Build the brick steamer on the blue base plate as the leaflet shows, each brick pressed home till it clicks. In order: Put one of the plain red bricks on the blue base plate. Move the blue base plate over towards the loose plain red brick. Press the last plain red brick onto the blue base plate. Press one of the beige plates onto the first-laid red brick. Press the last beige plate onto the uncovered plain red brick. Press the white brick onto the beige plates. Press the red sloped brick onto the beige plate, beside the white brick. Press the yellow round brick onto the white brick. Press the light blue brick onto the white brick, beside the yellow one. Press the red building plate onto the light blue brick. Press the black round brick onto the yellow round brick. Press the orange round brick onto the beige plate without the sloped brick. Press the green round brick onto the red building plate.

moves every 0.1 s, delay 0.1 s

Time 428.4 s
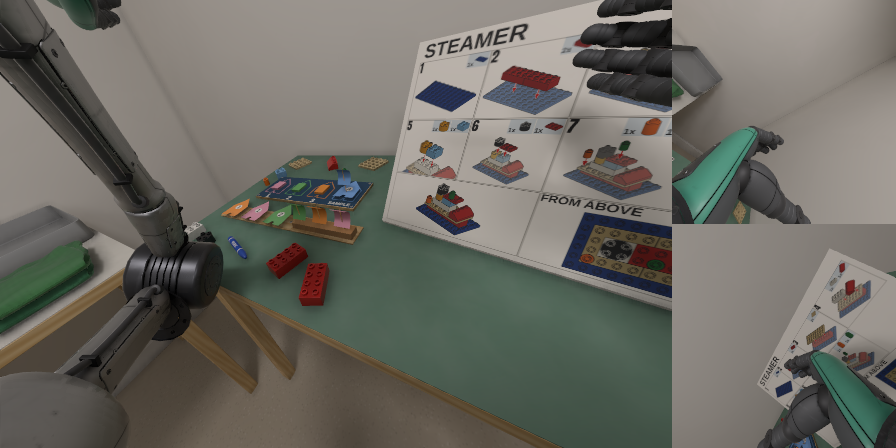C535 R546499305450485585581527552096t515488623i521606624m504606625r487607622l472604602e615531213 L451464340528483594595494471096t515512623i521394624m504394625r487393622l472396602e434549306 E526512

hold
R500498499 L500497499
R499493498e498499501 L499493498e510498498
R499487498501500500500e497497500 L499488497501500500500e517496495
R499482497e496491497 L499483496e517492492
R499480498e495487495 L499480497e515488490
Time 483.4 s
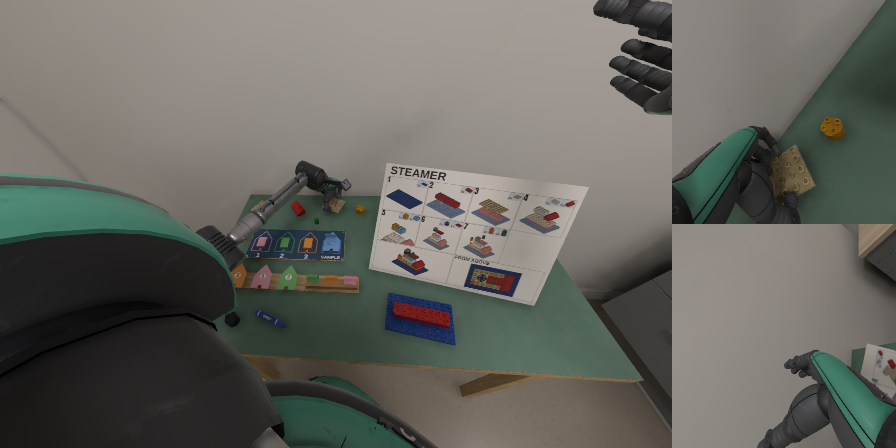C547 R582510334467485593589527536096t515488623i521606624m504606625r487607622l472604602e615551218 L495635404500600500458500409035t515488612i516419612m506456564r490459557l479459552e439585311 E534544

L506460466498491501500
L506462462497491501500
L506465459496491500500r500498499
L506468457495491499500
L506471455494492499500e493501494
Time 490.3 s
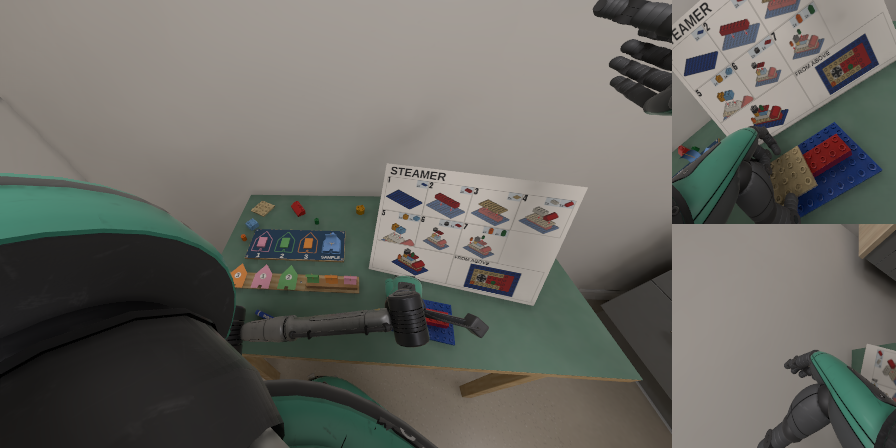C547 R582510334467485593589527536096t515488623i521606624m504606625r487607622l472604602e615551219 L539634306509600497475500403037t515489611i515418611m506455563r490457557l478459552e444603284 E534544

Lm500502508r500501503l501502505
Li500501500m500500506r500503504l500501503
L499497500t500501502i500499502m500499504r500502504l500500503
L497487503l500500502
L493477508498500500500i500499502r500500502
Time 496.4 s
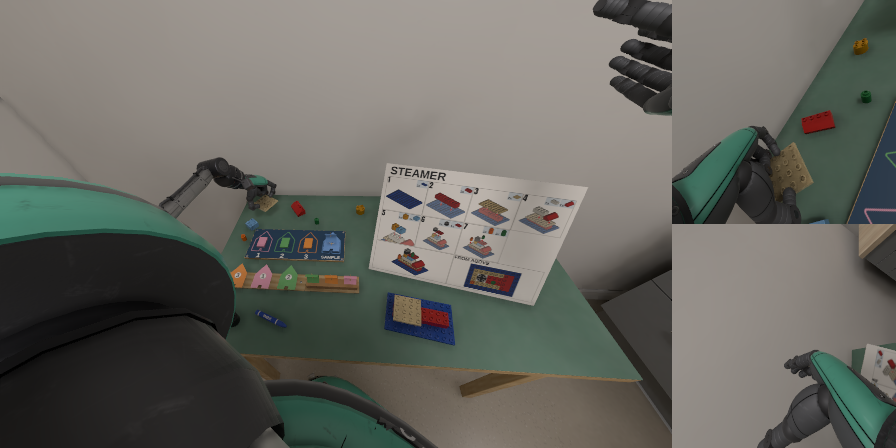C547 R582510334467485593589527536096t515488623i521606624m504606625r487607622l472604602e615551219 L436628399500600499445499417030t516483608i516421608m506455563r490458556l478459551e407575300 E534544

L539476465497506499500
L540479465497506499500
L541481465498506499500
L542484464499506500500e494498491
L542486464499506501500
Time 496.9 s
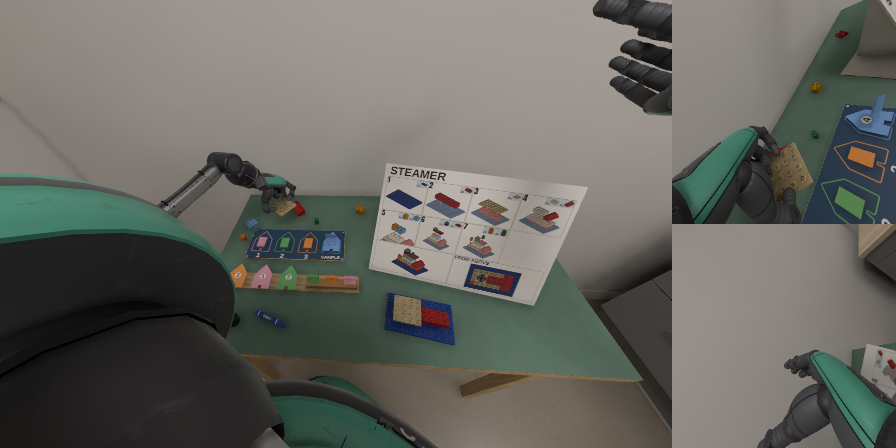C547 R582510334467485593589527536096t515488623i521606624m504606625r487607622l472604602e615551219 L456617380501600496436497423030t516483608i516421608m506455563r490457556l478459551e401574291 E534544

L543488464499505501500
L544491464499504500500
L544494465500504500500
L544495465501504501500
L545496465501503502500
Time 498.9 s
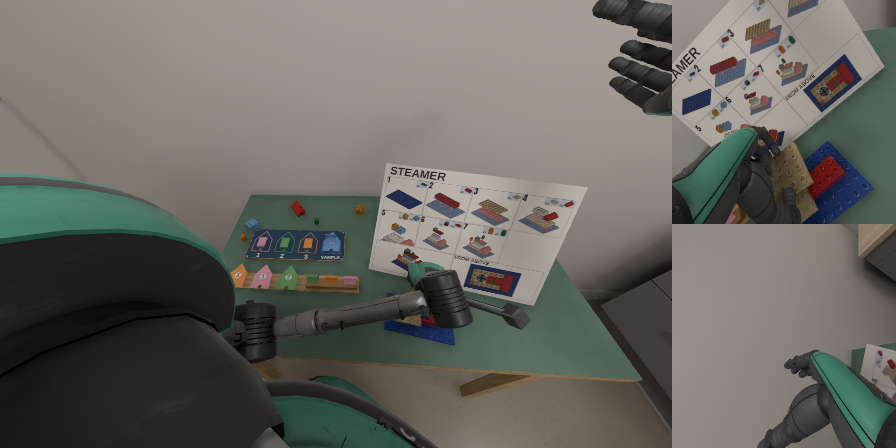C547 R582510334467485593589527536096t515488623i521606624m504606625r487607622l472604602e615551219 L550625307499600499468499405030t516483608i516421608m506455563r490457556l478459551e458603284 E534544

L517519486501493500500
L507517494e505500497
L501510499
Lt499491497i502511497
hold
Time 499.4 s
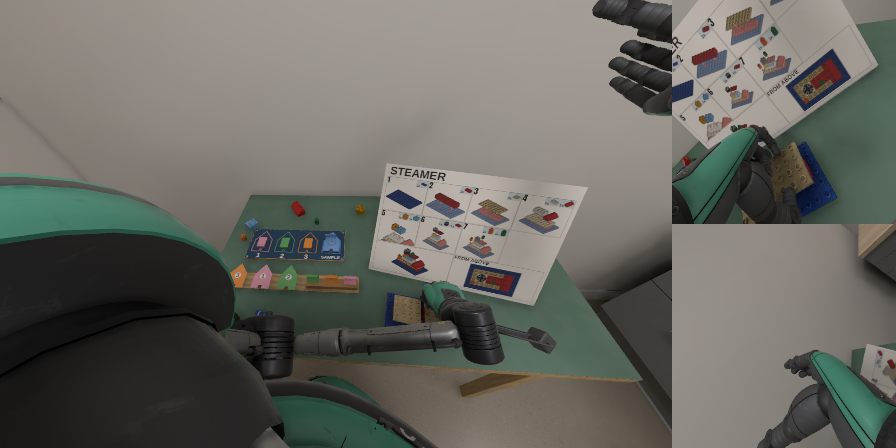C547 R582510334467485593589527536096t515488623i521606624m504606625r487607622l472604602e615551219 L557633302499600500477500403030t516483608i516421608m506455563r490457556l478459551e467604278 E534544

hold
L498501499
L496503499
L496503499
L498503500
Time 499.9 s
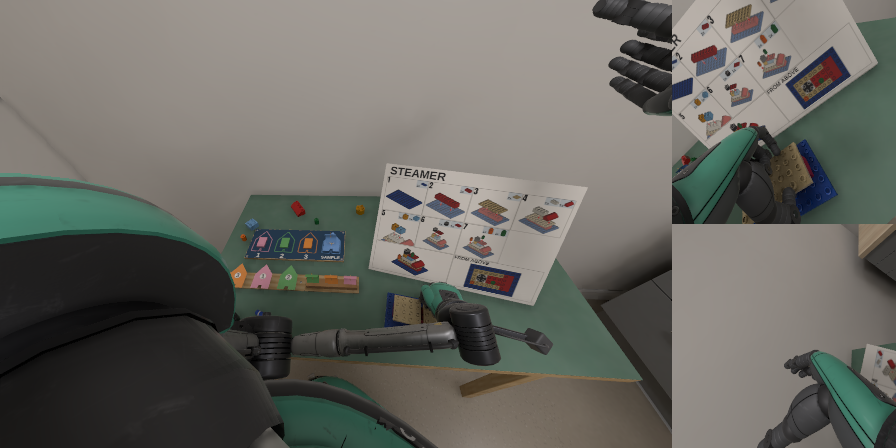C547 R582510334467485593589527536096t515488623i521606624m504606625r487607622l472604602e615551219 L556634302499600500476500403030t516483608i516421608m506455563r490457556l478459551e466604278 E534544

L499504500
L499504500
L499502500
L498501500
L499501501
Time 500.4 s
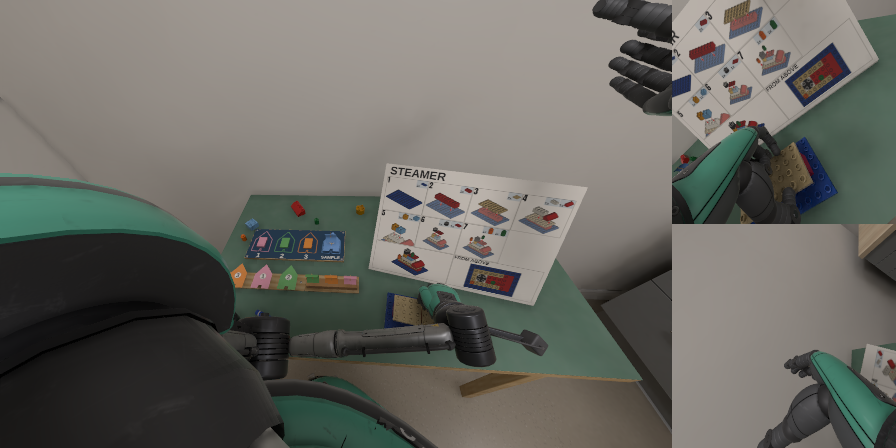C547 R582510334467485593589527536096t515488623i521606624m504606625r487607622l472604602e615551219 L555635302499600500476500403030t516483608i516421608m506455563r490457556l478459551e465604278 E534544

L500501501
L500501499
L500501498
hold
L500501500
L500503500
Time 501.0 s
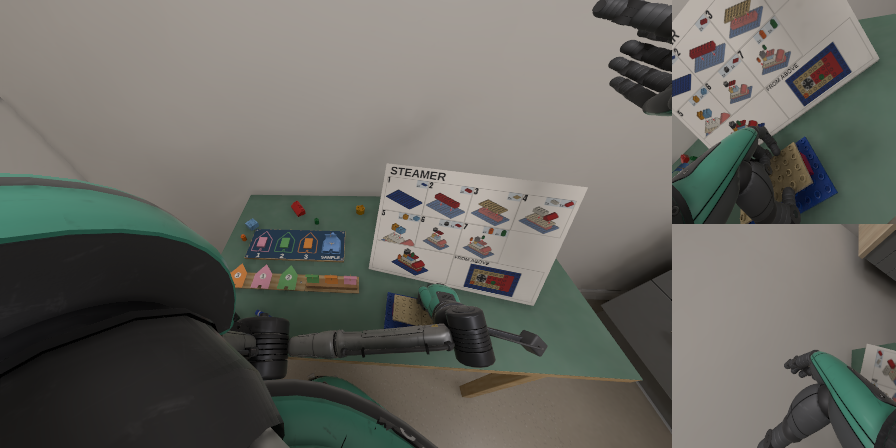C547 R582510334467485593589527536096t515488623i521606624m504606625r487607622l472604602e615551219 L555635302499600500476500403030t515483607i516420608m506455563r490457556l478459551e465604278 E534544

L500506500
L500509500
L500511500
L500513500
L500515500
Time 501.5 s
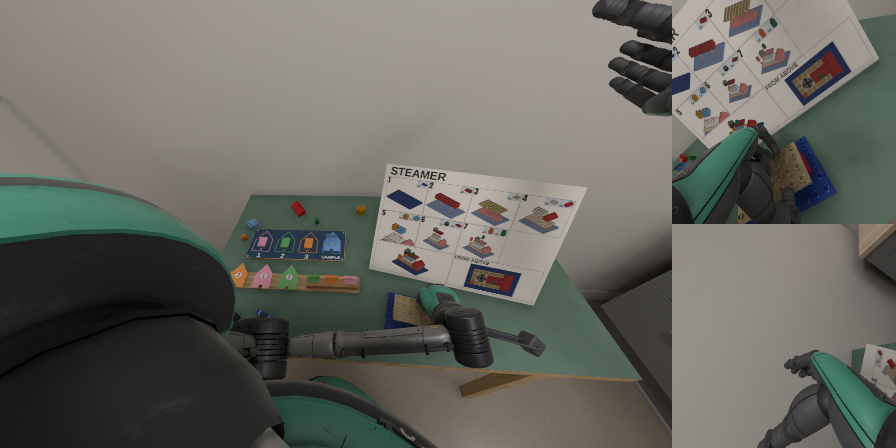C547 R582510334467485593589527536096t515488623i521606624m504606625r487607622l472604602e615552219 L556637302500600500477501403030t515483607i516420607m506455563r490457556l478459551e465604278 E534544

L500516500t502492499
L500518501499501501500
L500519501
L500517501
L500509501
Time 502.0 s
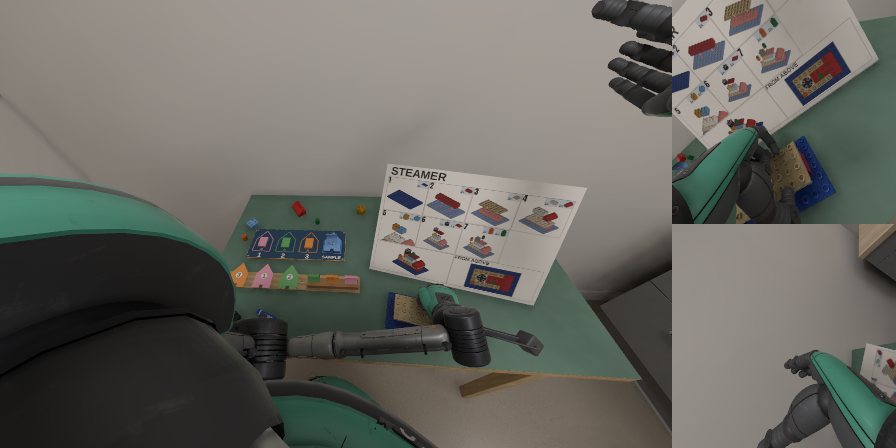C547 R582510334467485593589527536096t515488623i521606624m504606625r487607622l472604602e616552220 L556637303502600500476501403030t515482606i516419607m506455563r490457556l478459551e465605279 E534544

L500501500t501494499i501509499
L500499500t500498500i500503500
Lt500500499i500499501
Lt499501499i499498502
Lt499502501i499497504
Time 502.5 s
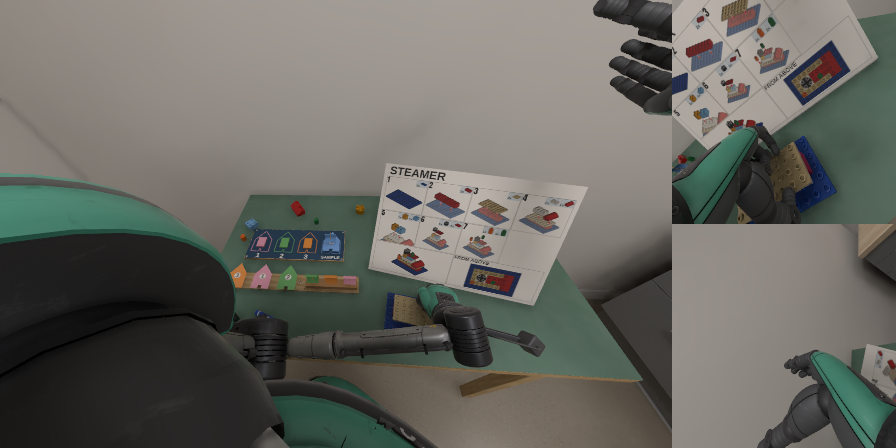C547 R582510334467485593589527536096t515488623i521606624m504606625r487607622l472604602e615551219 L555636302500600500476500403030t516483607i516420607m506455563r490457556l478459551e464604277 E534544

Lt499503502i499496505
hold
Li500495504
L499502501
L499499501i500494503
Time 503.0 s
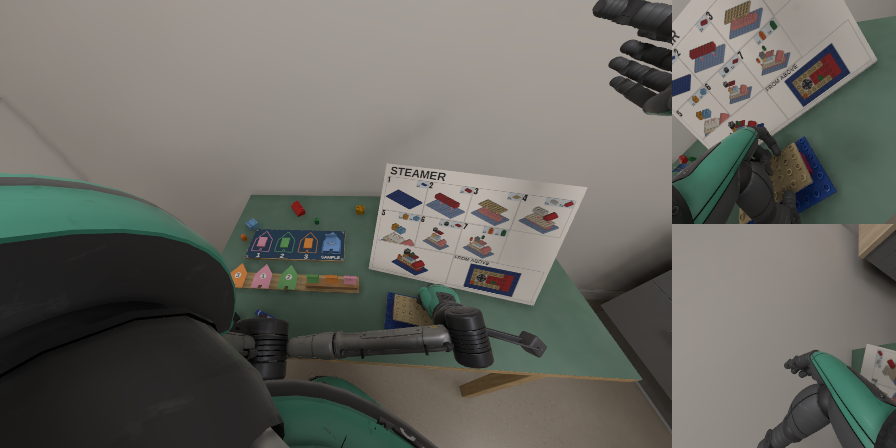C547 R582510334467485593589527536096t515488623i521606624m504606625r487607622l472604602e615551219 L555636302500600501476501403034t514486608i515419611m506455563r490457556l478459551e464604278 E534544

L499496501i499494503
L500497501i499495502
Lt500502502i500502498m500501504r500501502l500501502
Li500505497m500502507r500502506l501502505
Li500505498m500502507r500502504l500501504
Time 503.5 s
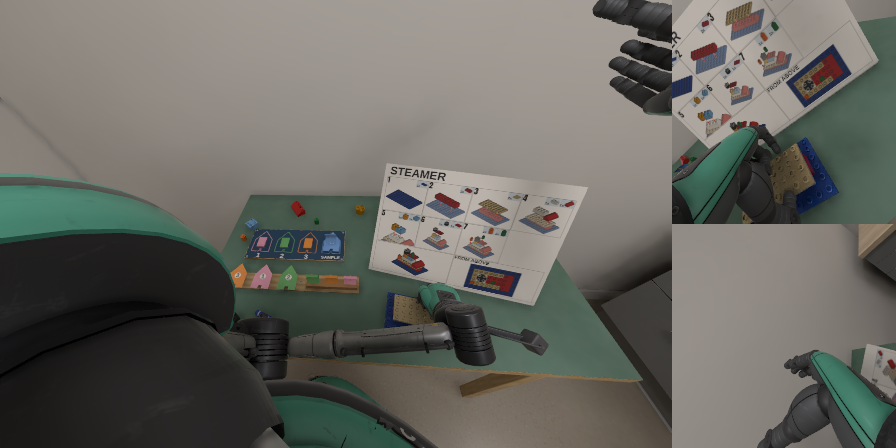C547 R582510334467485593589527536096t515488623i521606624m504606625r487607622l472604602e615551219 L555634302500600500476500403036t515487610i515415613m506456565r490457557l478459552e465604278 E534544

L499497500m500500506r500503504
L497487502499501500500m500499504r500502504l500500502
L493476506498502500500m500499503e498498510
L483468516495505499500
L472466526492509499500r500500502l500500502
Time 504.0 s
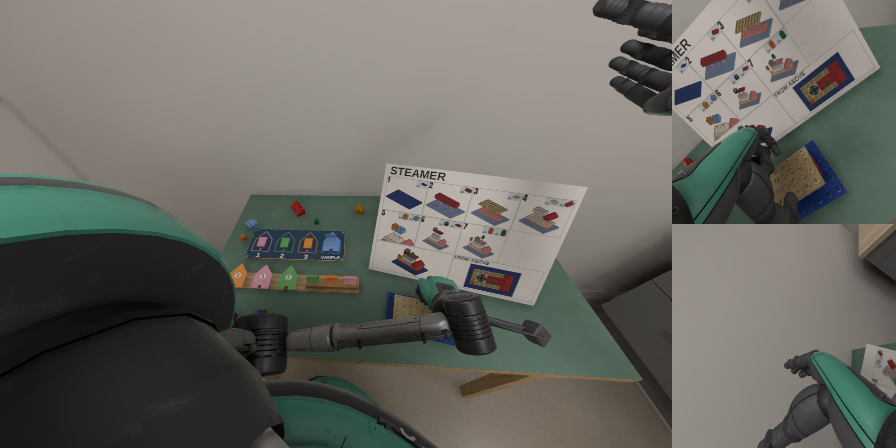C547 R582510334467485593589527536096t515488623i521606624m504606625r487607622l472604602e615551219 L553627304500600498474498404035t514488610i515418612m506456573r490461564l478460557e464604279 E534544

L464467531491511499500
L461470533491511499500r500499501
L459473532491511499500r500499501l501500501
L457475530492511499500
L454477527494510498500
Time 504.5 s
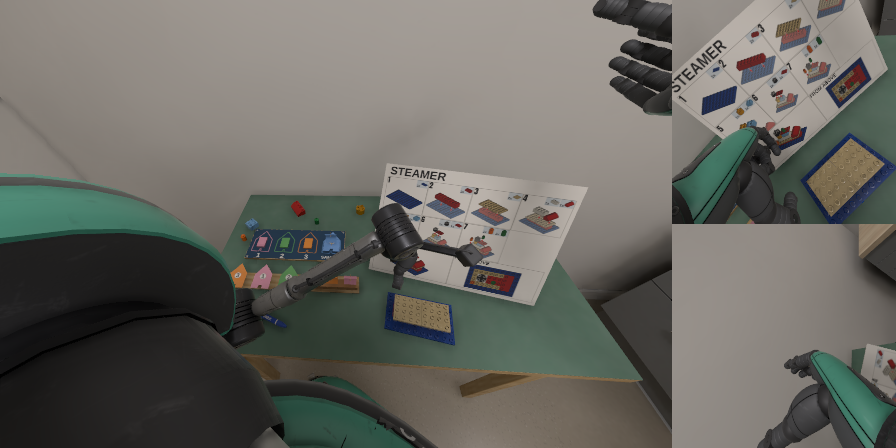C547 R582510334466485593589527536096t515488623i521606624m504606625r487607622l472604602e615551219 L533611320500598482455484412035t514488610i515418612m506456574r490460566l479460559e450602289 E534544

L452480526495509497500l500501501
L450482524496509496500
L449483522496508495500
L448485520497507495500
L447488519499506494500
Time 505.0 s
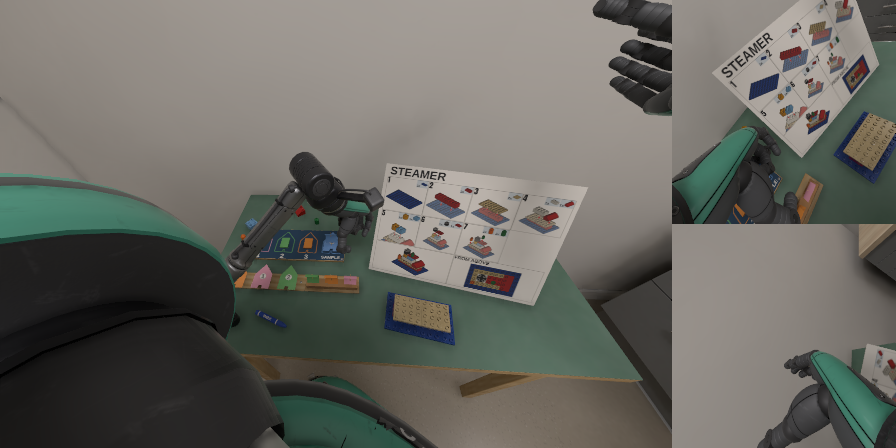C547 R582510334466485593589527536096t515488623i521606624m504606625r487607622l472604602e615551219 L507601332504596473440481422035t514488610i515418612m506456574r490460566l479461560e432597290 E534544

L445490517500505493500
L443491514500504493500
L442494510500503493500
L442498506500501493500e492502471
L442503500499498493500
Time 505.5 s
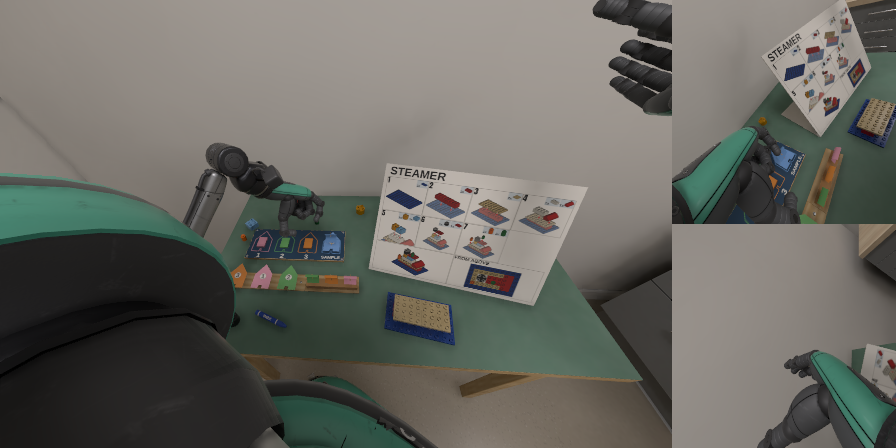C547 R582510334466485593589527536096t515488623i521606624m504606625r487607622l472604602e615551219 L477597340514595473432490428035t514488610i515418612m506456574r490460566l479461560e418595278 E534544

L442507495499495494500e490498464
L443511489499493495500e487493458
L445514484499491495500e495495456
L448517479500489496500e506499455
L451520475500488497500e506495452
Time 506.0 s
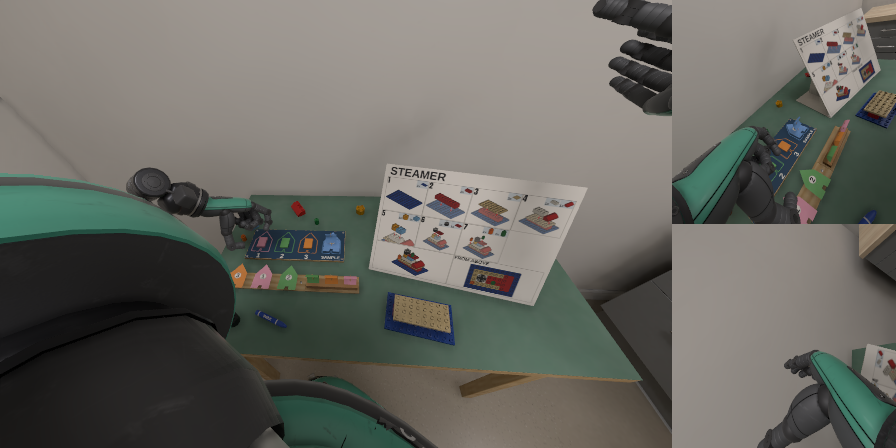C547 R582510334466485593589527536096t515488623i521606624m504606625r487607622l472604602e615551219 L447602335529593475440497420035t514488610i515418612m506456574r490460566l479461560e414594257 E534544

L454522472499486497500e505489450
L455523470499485498500
L457525467500484498500
L460526466500484498500
L462527466499484499500e515484461
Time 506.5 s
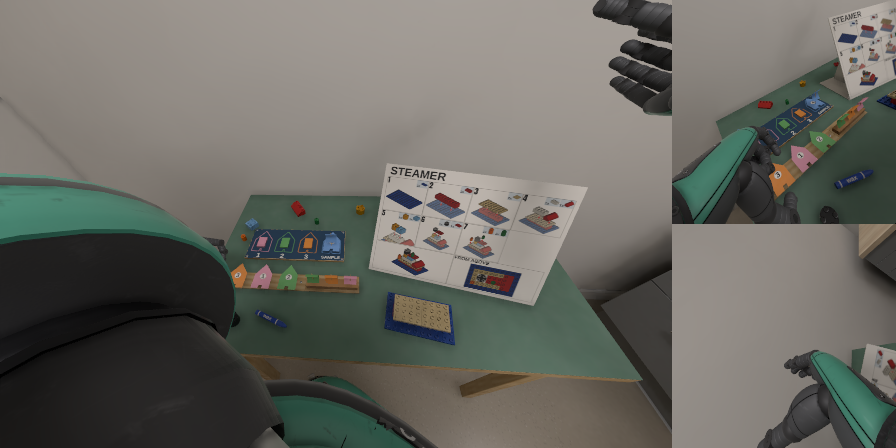C547 R582510334467485593589527536096t515488623i521606624m504606625r487607622l472604602e615551219 L423614319539591485464500407035t514488610i515418612m506456574r490460566l479461560e421590232 E534544

L465526467499484499500e504473461
L470524473500487499500e498472468
L478521481500491499500e496478479
L489513490500495500500e497487489
hold
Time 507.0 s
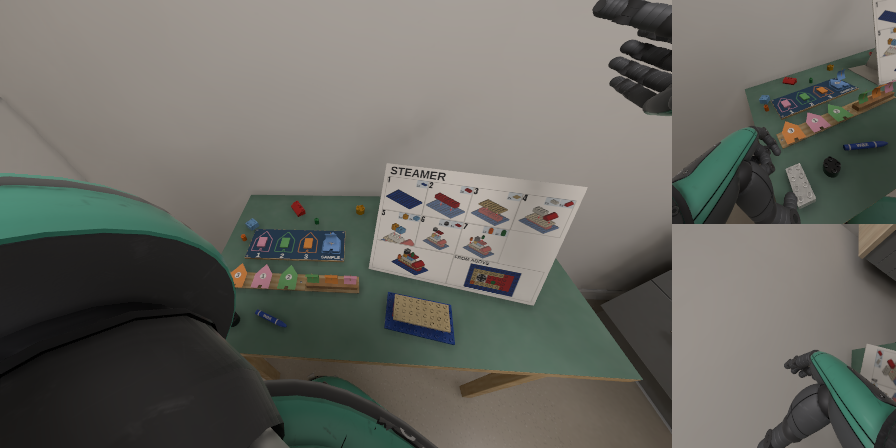C547 R582510334467485593589527536096t515488623i521606624m504606625r487607622l472604602e615551219 L408626306544590494486500401035t514488610i515418612m506456574r490460566l479461560e424579215 E534544

hold
hold
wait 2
Lt501500501i500500501
Lt502504507i500494508
Lt502512512i499485512
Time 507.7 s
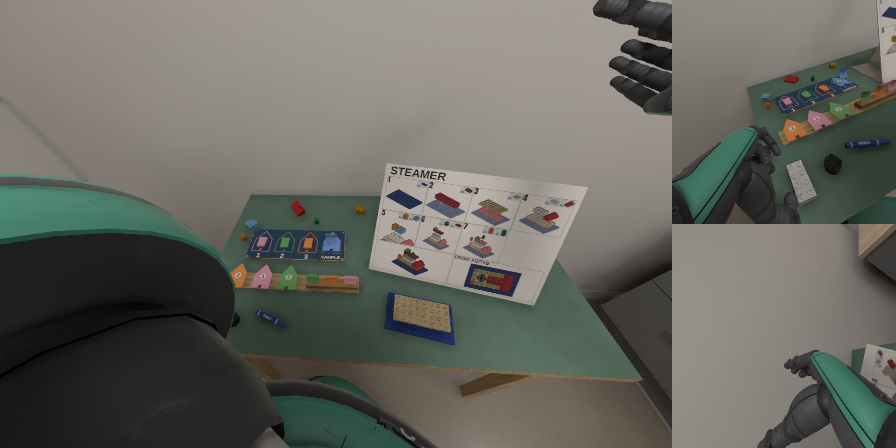C547 R582510334467485593589527536096t515488623i521606624m504606625r487607622l472604602e615551219 L408627306543590494487500401035t515488611i515418612m506456574r490460566l479461560e424578214 E534544

Lt501519511i500480509
Lt497519506i501485504
Lt501512501i501492500
Lt500505499
Lt500502500
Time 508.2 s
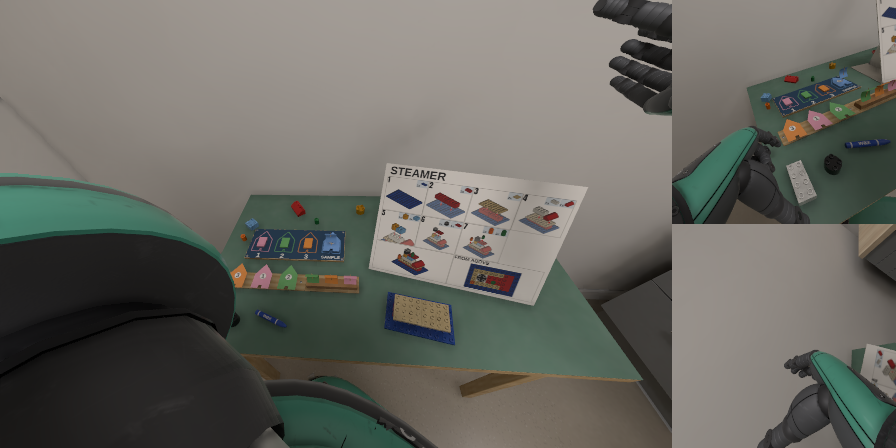C547 R582510334467485593589527536096t515488623i521606624m504606625r487607622l472604602e615551219 L408627306543590494487500401070t515511623i515395624m506456574r490460566l479461560e424578214 E534544

hold
hold
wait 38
L506510500t500498501i500506502e499497498
L511519500t500493502i500511502e498494496
L510522499t500491502i500509502e496492496
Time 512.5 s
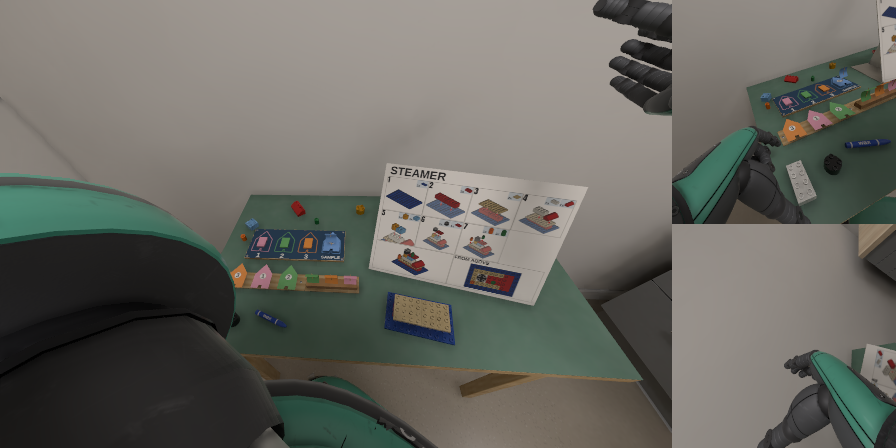C547 R582510334467485593589527536096t515488623i521606624m504606625r487607622l472604602e615551219 L409628306543590494487500401071t515512623i515396624m506456574r490460566l479461560e423578213 E534544

L506520499t500494502i500509501r500500499l500500499e494492497
L503516499t500499500i500501500r499500500e493494500
L501511500t500499499r499500500e495496500
L500506500t500499499r500500501e497498500
Ll501500501
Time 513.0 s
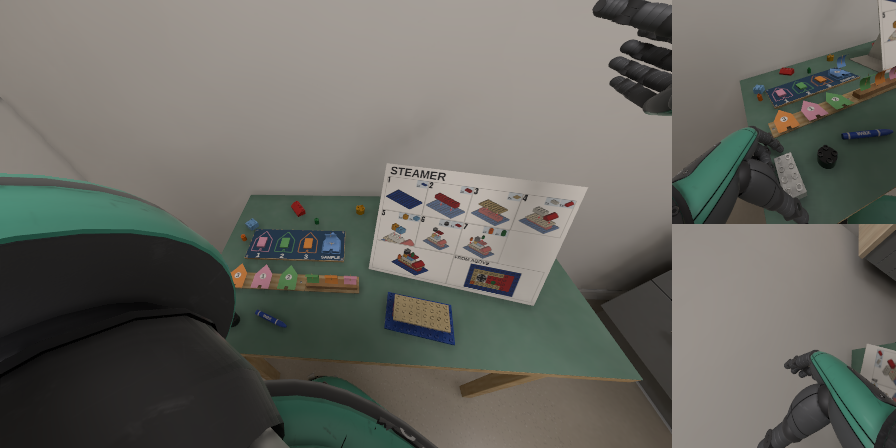C547 R582510334467485593589527536096t515488623i521606624m504606625r487607622l472604602e615551219 L412638306543590494487500401058t515505625i515406626m506456574r490460566l478461559e421574213 E534544

Lt500499500i500499500
Lt500493501i500508500m500500499r500500498l500499499
Lt500498500i500501500m500500501r500500499l500499500
Lt500497500i500503500
Lt500498499i500502499r500500501l500500501
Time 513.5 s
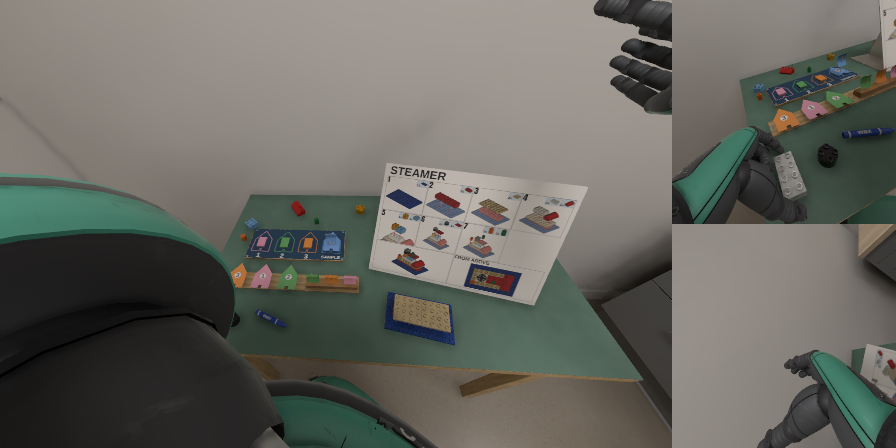C547 R582510334467485593589527536096t515488623i521606624m504606625r487607622l472604602e615551219 L412638306543590494487500401051t515499625i515410626m506456574r490460565l479461559e420574212 E534544

Li500502500
Lt500497500i500503500
Lt500495500i500505500
Lt500495500i500503500
Lt500496500i500503500
Lt500496500i500504500
Lt500496500
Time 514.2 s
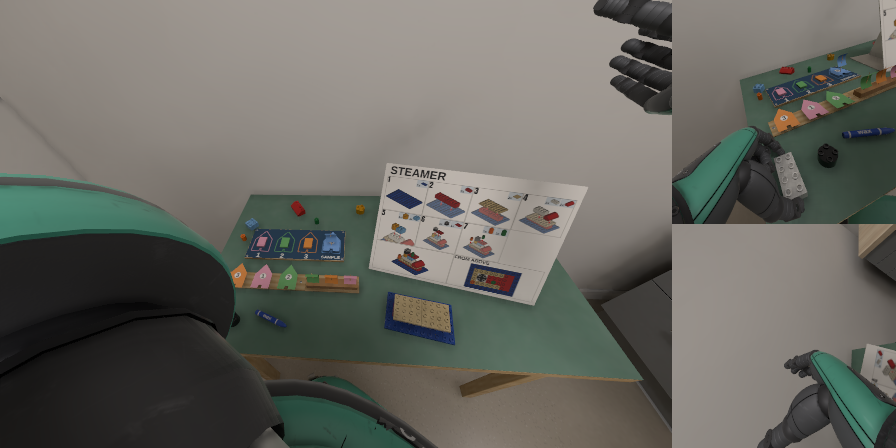C547 R582510334467485593589527536096t515488623i521606624m504606625r487607622l472604602e615551219 L412638306543590494487500401041t515492624i515415626m506456575r490460566l478461560e420574212 E534544

Lt500497500i500502500
Lt500488499i501511499m500500497r500500498l501500498
Lt501479498i502520498r500500497
Lt501477497i502523497m500500497r500500497l501500497
Lt501475497i502525496m500500497r500500497
Lm500500497r500500497l501500498
Lm500500497r500500497l500500498
Lt502475496m500500497r500500497l500500498
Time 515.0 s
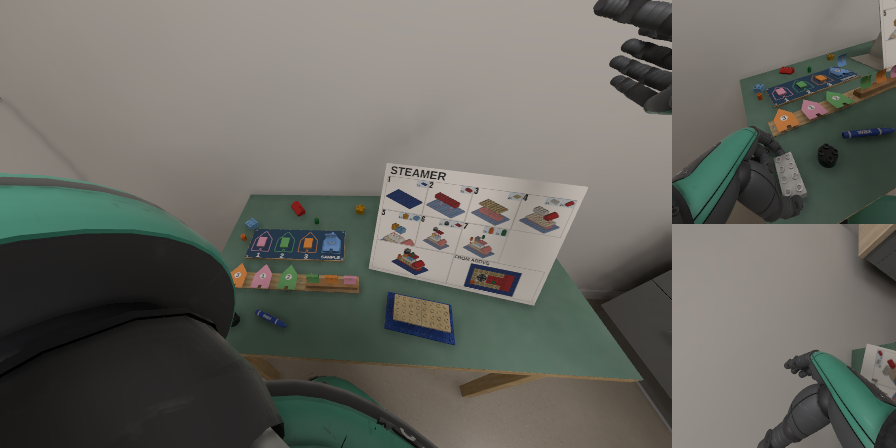C547 R582510334467485593589527536096t515488623i521606624m504606625r487607622l472604602e615551219 L412638306543590494487500401038t515490624i515417625m506456570r490460562l479460556e420574212 E534544

L500498500
L500493500m500500497r500499497l500499498e494492498
L501486503501501499500e487485498
L505481515502504496500m500500497l500499498e486495506
L510480528504507494500e486510520
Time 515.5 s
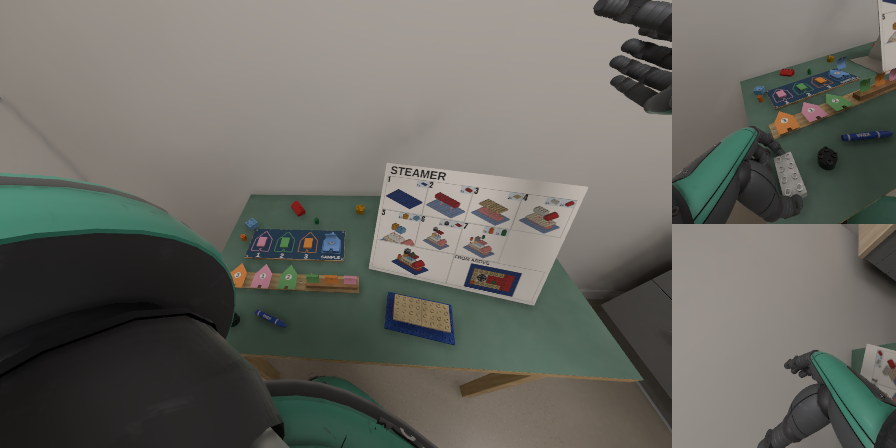C547 R582510334467485593589527536096t515488623i521606624m504606625r487607622l472604602e615551219 L412635306544590494486500401038t515489624i515417625m507456565r490460558l479460553e418571212 E534544

L516484540505510491500m500499498r500499499l500499498
L522488545505513490500
L530488542504515491500
L537486535502517493500r499499499
L544484524501518496500
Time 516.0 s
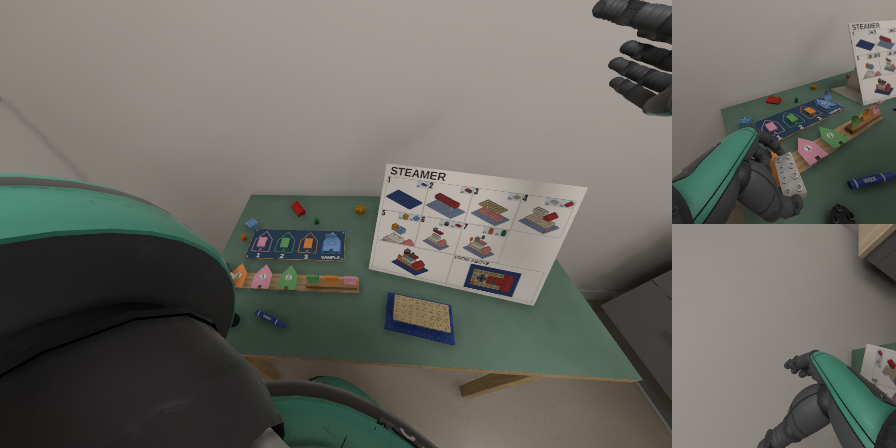C547 R582510334467485593589527536096t515488623i521606624m504606625r487607622l472604602e615551218 L423627325555583491467511406038t515489624i515417625m507455563r490459557l478458551e408579229 E534544

L549482516501518499500
L552481508500518502500
L553480502500518504500
L553481496500518505500e487494525
L553481493501517505500e488494527
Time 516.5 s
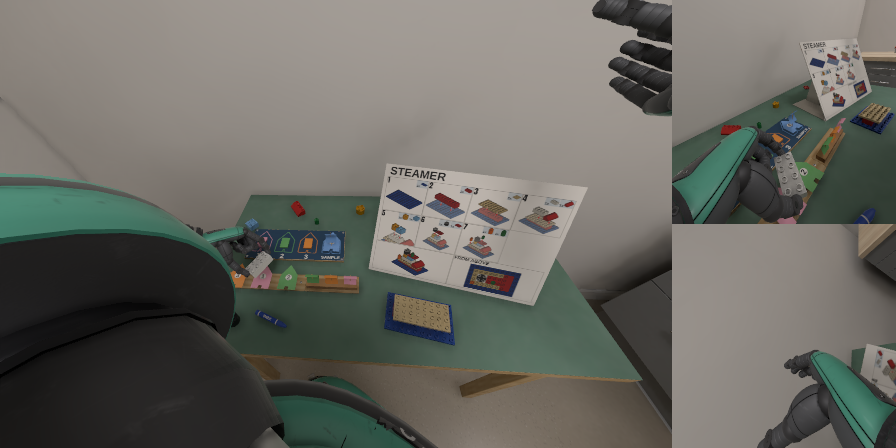C547 R582510334467485593589527536096t515488623i521606624m504606625r487607622l472604602e615551219 L449618332549583473438511422038t515489624i515417625m507455563r490458556l478458551e401580245 E534544

L552481491501517505500
L552482489501516506500
L554484488502517506500
L554486488502517505500
L554489487502517504500
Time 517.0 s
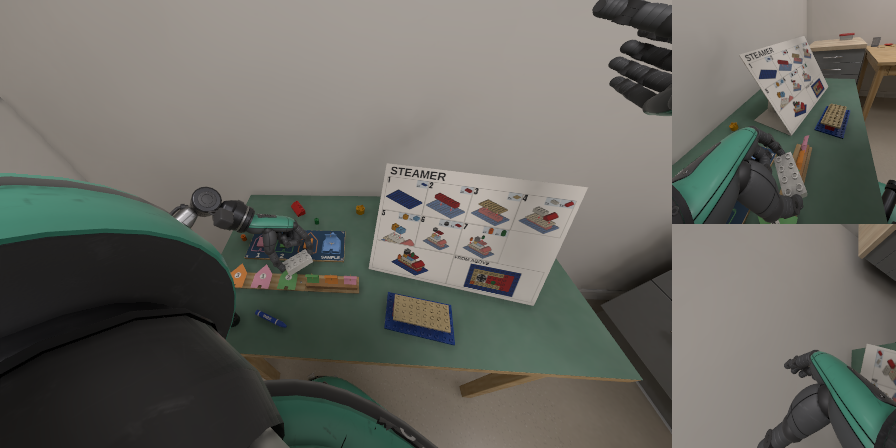C547 R582510334467485593589527536096t515488623i521606624m504606625r487607622l472604602e615551219 L476608327529588462416504446038t515489624i515417625m507455563r490458556l478458551e396577264 E534544

L554492486502517503500
L553496486502517503500
L551499487502516502500
L550504487501516501500
L552508486501516500500
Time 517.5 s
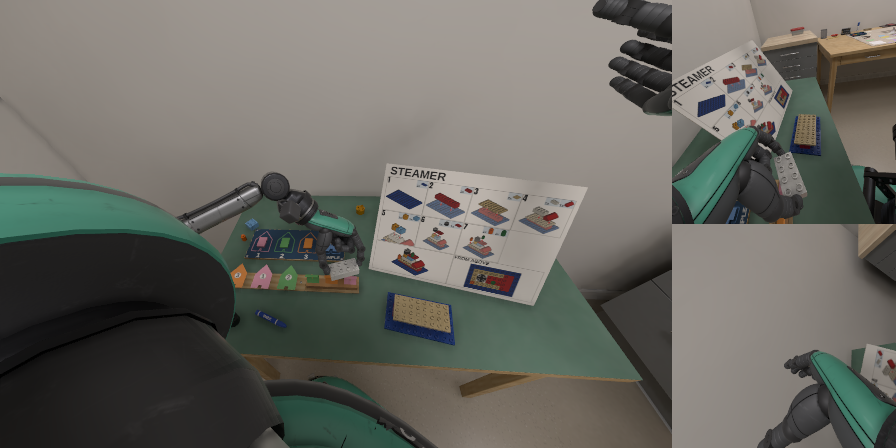C547 R582510334467485593589527536096t515488623i521606624m504606625r487607622l472604602e615551219 L504605319509591459403498476038t515489624i515417625m507455563r490458556l478458551e403573295 E534544

L553512485500517499500
L552516483500517499500
L551521483499517498500
L548525483499516498500
L541527485499513498500
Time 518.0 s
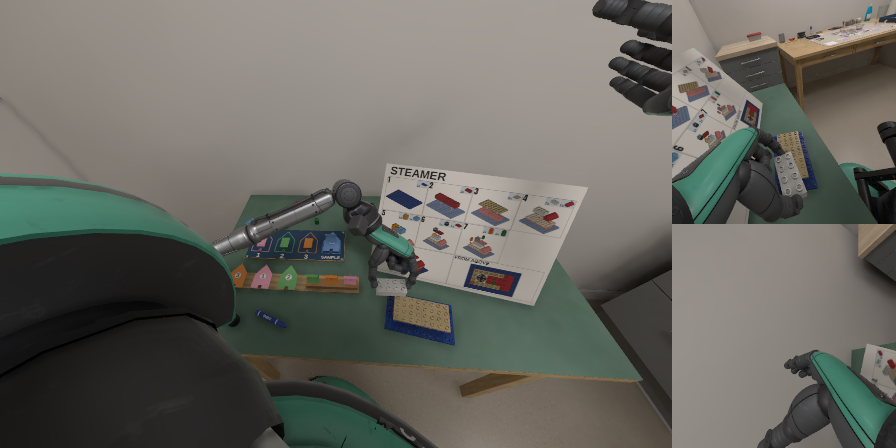C547 R582510334467485593589527536096t515488623i521606624m504606625r487607622l472604602e615551219 L530613311495590458400498507038t515489624i515417625m507455563r490458556l478458551e431585308 E534544

L532527488499510498500
L520523493499506498500
L509519497500503499500
L502511499
L500504500
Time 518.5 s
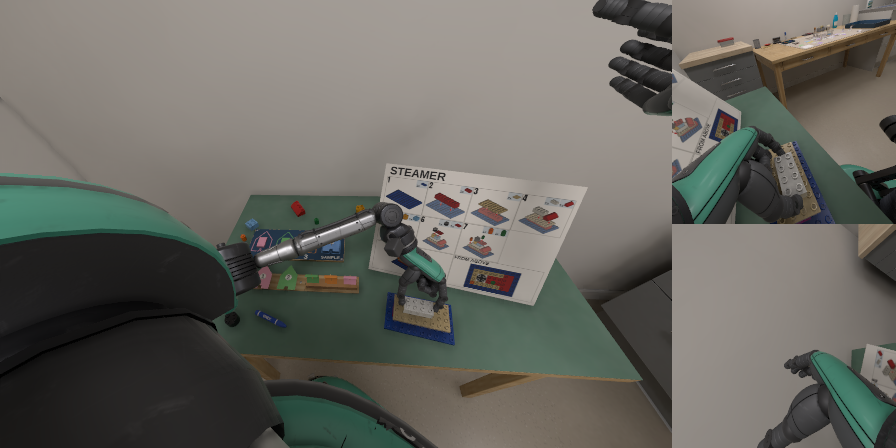C547 R582510334467485593589527536096t515488623i521606624m504606625r487607622l472604602e615551219 L544626305489590457403500524038t515489624i515417625m507455563r490458556l478458551e447591307 E534544

hold
hold
L499502501
L499504503
L499505503500501500500
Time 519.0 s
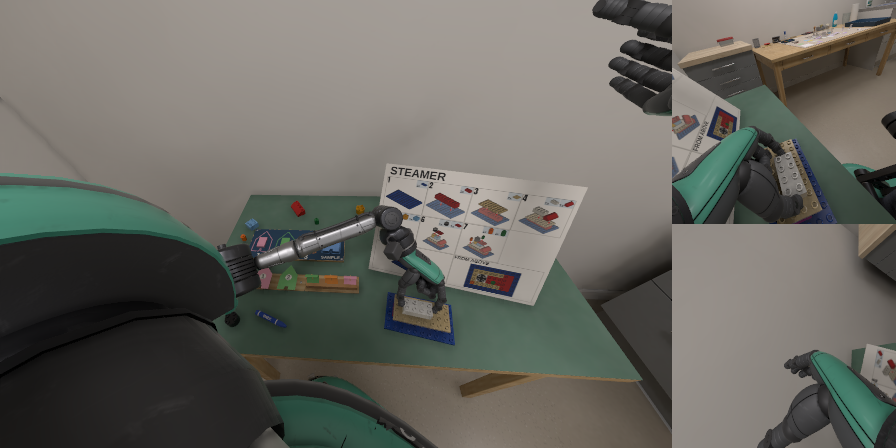C547 R582510334467485593589527536096t515488623i521606624m504606625r487607622l472604602e615551219 L544628306489590457403500524038t515489624i515417625m507455563r490458556l478458551e447591307 E534544

L500504501
L500502500
L500501501
L499501500
L498500499
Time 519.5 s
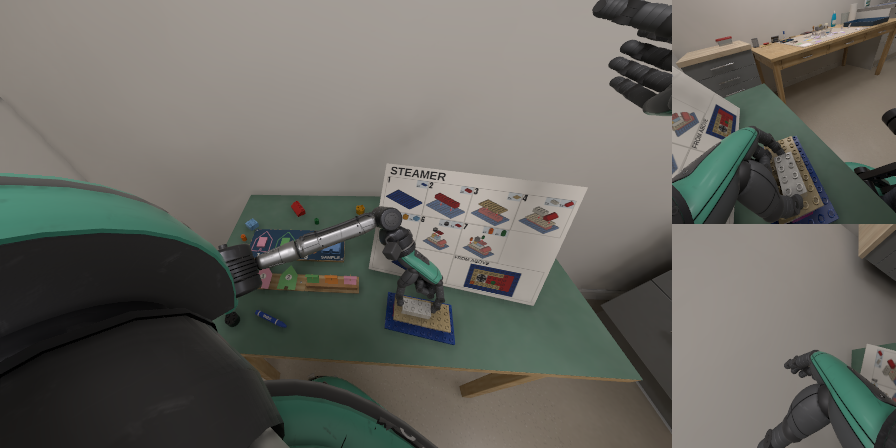C547 R582510334467485593589527536096t515488623i521606624m504606625r487607622l472604602e615551219 L544629307489590458403500525038t515489624i515417625m507455563r490458556l478458551e448591307 E534544

L499500498
L501501498
L502501499
hold
L501501501
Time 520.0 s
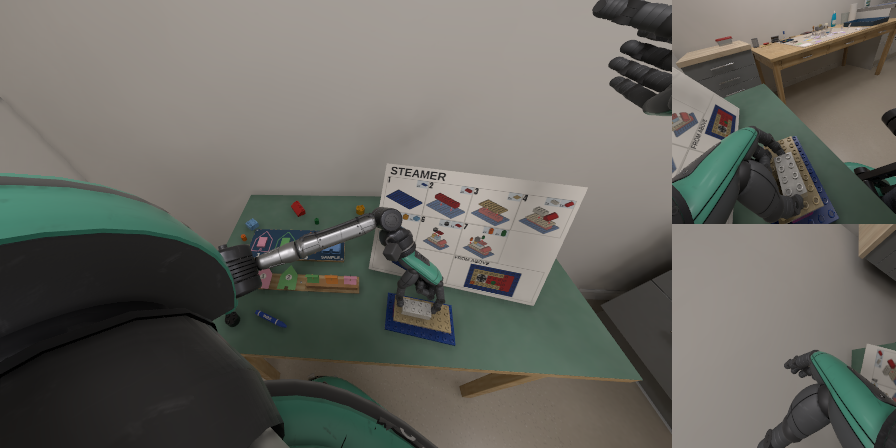C547 R582510334467485593589527536096t515488623i521606624m504606625r487607622l472604602e615551219 L544629306489590458403500525038t516490624i515417625m507455563r490458556l478458551e448591307 E534544

L500502501
L499501501
L499500500t501481498i502518498r500499500
Lt500494500i500506500
Lt500501500i500499500r500501500
Lt500501500r500501500
Lt500502500i500499500
Lt500502500i500498500
Lt500506500i500495500m500501502r500500501l500501501
Li500494500m500501505r500502503
